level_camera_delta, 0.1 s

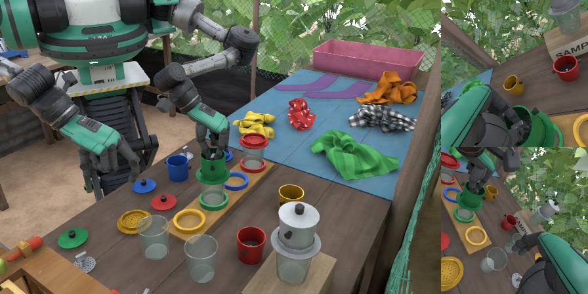R -232 426 628, 0 100 0, 100 0 -9, 81, tips 15 -1 125, 24 95 126, 6 96 126, -10 40 66, -21 39 59. L -23 491 796, 0 100 0, -98 0 21, 0, tips 15 -37 124, 16 -54 126, 7 -43 69, -10 -40 61, -21 -40 55. Base. Camera 649, -1 51 86, 100 1 0

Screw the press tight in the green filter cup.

R500500500500500500501t500499500i500500500m500500500r500500500l500500500 L500503500500521500500t502488495i502512496m500500498r500500498l500499498 B500500500
